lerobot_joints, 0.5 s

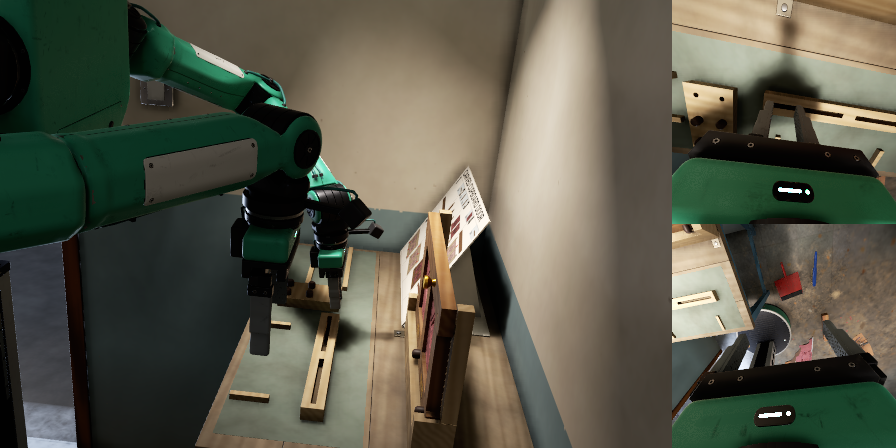R joints 83 64 -86 122 -94 89 -122, 479 -299 1139, 0 0 -100, 0 -100 0, 110. L joints 56 51 -90 102 54 -65 -120, 528 268 881, 14 0 -99, 0 -100 0, 32. Torso joints 817. Base. Camera 585 -981 1519, -5 93 -35, 99 8 7
{"right_j1.pos": 82.6, "right_j2.pos": 64.2, "right_j3.pos": -86.1, "right_j4.pos": 121.9, "right_j5.pos": -94.2, "right_j6.pos": 89.3, "right_j7.pos": -122.3, "right_grip.pos": 100, "left_j1.pos": 56.1, "left_j2.pos": 50.5, "left_j3.pos": -90.3, "left_j4.pos": 102.3, "left_j5.pos": 54.3, "left_j6.pos": -65.5, "left_j7.pos": -120.3, "left_grip.pos": 29, "t1.pos": 817.3, "forward.pos": 0.0, "left.pos": 0.0, "turn_left.pos": 0.0}

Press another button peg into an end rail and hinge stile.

{"right_j1.pos": 82.6, "right_j2.pos": 64.2, "right_j3.pos": -86.1, "right_j4.pos": 121.9, "right_j5.pos": -94.2, "right_j6.pos": 89.3, "right_j7.pos": -122.4, "right_grip.pos": 100, "left_j1.pos": 56.9, "left_j2.pos": 53.6, "left_j3.pos": -90.7, "left_j4.pos": 88.7, "left_j5.pos": 82.7, "left_j6.pos": -79.0, "left_j7.pos": -144.5, "left_grip.pos": 29, "t1.pos": 817.3, "forward.pos": 0.1, "left.pos": 0.0, "turn_left.pos": 0.0}
